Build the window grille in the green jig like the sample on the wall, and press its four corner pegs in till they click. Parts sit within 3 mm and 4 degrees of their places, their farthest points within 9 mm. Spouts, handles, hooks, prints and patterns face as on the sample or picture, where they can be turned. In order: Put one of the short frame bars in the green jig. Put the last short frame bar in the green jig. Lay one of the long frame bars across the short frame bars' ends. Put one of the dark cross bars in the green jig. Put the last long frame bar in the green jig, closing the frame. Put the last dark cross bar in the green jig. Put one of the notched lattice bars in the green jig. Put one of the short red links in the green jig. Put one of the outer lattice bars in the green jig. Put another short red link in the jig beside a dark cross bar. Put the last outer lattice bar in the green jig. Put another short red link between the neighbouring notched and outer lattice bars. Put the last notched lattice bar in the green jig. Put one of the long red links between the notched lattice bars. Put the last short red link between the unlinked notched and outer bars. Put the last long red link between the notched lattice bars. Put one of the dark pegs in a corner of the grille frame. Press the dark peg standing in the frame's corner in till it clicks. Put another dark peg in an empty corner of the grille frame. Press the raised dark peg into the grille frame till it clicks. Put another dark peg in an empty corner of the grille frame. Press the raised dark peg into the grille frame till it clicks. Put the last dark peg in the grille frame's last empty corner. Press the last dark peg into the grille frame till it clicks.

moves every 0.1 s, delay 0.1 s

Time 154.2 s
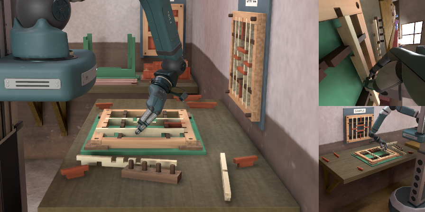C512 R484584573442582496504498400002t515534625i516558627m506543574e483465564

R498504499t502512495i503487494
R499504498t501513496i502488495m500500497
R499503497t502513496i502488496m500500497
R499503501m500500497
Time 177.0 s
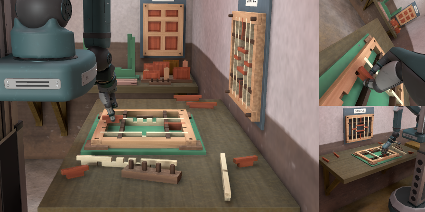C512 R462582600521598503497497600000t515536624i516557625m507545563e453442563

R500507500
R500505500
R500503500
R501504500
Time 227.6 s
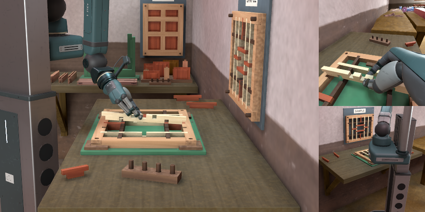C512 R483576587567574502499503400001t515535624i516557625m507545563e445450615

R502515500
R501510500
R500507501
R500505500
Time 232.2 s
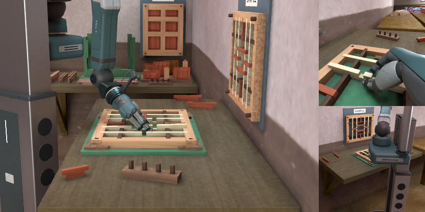C512 R491588587568573503504501400001t518535624i517556625m507544563e452463613

R500504500
hold
Rt499511496i501489496
R500503500t500504499i500496499
R500502501t500499500i500501500
R500501501t500497500i500503500
R500500500t500495500i500505500
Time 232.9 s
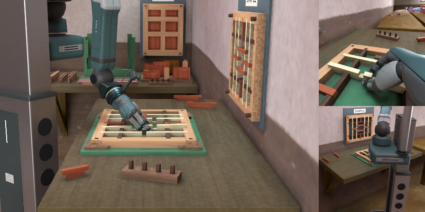C512 R491588587568574503504501400003t518533624i517557625m507545562e452463613

R500498500t499494500i499508500m500499505
R500495500t498497500
R500492500t498499500i499504500m499499510
R501490501i499501500m499500507
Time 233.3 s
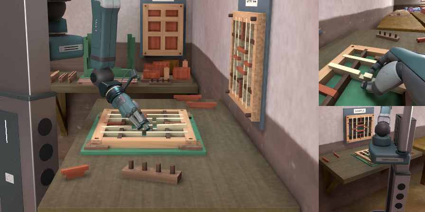C512 R491586587568574503504501400011t517528624i516565625m507543567e452462613

R505486502500499500500
R511482503500498500500t499500500m500500502
R522483505500496500500m500500501
R531487507500494500500m500500501
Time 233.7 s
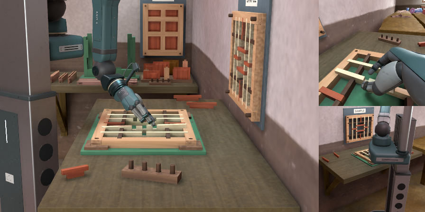C512 R494580588568574505506501400011t516528624i516566625m506543573e451456616

R536494509500493500500
R535500509500493500500
R526504507500495500500
R516505504
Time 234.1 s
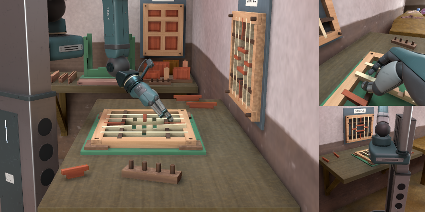C512 R508578591567574511516501401012t515528624i516566625m506543574e455454622

R507506502
R502507501
R500506502500500500500
R500506503
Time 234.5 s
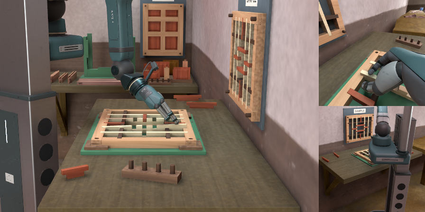C512 R511580592567573512517501401011t515528624i516565625m506543574e457457622

R500508503i499500500
R500510502
R501511501
R500507499i499500500
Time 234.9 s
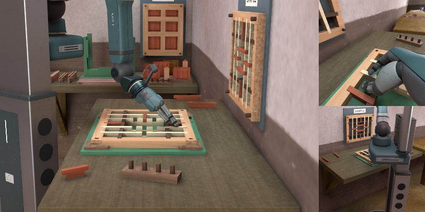C512 R511583593567573512517501402011t515528624i515565625m506543574e458459622

R499500499
R500493500
R500486500
R499483500
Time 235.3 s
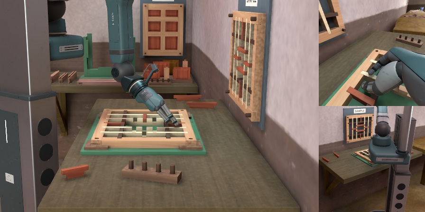C512 R511581592567574512517501402011t515528624i515565625m506543574e458458622

R499488500
hold
hold
hold
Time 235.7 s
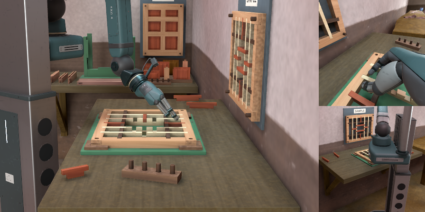C512 R511577592567574512517501401011t515528624i515565625m506543574e456454623

hold
B493500502
B481500506
B466500509
B454500511
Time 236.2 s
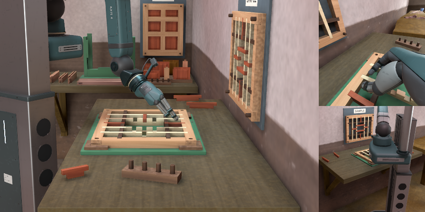C512 R510577592566574513518501402011t515528624i515565625m506543574e454454621

B445500514
B439499517
B436499519
B436499519
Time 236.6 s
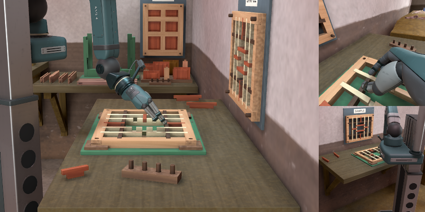C512 R500577578566574516522501402011t515528624i515565625m506543574e444454606

B439499517
R501500501 B445499516
B455500513
B467500509
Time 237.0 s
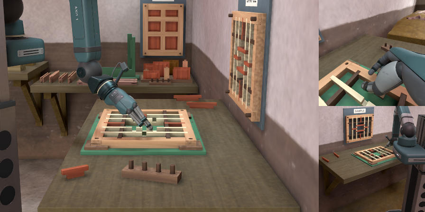C512 R490577562565574519527501404011t515528624i515565625m506543574e432454588

B480500506
B493500501
B500500488
B501500470
